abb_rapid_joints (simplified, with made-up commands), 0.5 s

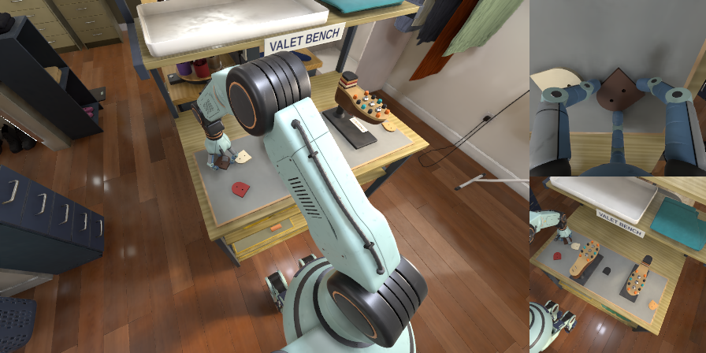R joints -14 42 81 -3 48 -46, 551 140 25, 0 0 -100, 48 88 0, 61, tips 0 -37 146, 34 20 147, -34 20 147. Torso joints 266. Base. Camera 36 181 661, 49 -22 -84, -41 -91 0
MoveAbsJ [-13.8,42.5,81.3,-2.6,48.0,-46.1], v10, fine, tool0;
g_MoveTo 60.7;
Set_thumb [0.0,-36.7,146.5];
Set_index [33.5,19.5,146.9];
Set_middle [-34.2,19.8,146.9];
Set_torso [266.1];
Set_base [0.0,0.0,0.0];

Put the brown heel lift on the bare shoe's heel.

MoveAbsJ [-13.3,39.3,83.4,-2.7,49.1,-35.6], v30, fine, tool0;
g_MoveTo 43.4;
Set_thumb [0.0,-30.3,145.4];
Set_index [24.4,14.4,144.2];
Set_middle [-25.8,14.6,144.7];
Set_base [0.2,0.0,0.0];
